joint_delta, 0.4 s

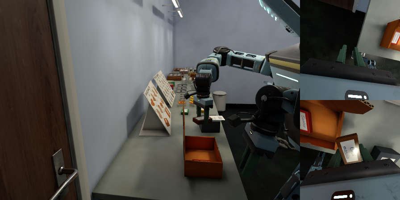R joints 124 39 -115 113 96 -73 43, 436 -178 150, 0 -1 -100, 46 -89 1, 54. L joints 141 79 -122 137 81 -77 56, 373 332 200, 26 -1 -96, -5 -100 0, 22. Torso joints 468. Base. Camera 558 873 552, 14 -95 -27, -99 -13 -4

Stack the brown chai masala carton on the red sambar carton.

R476357528431522504684496 L499500499500499501500500 B500500500
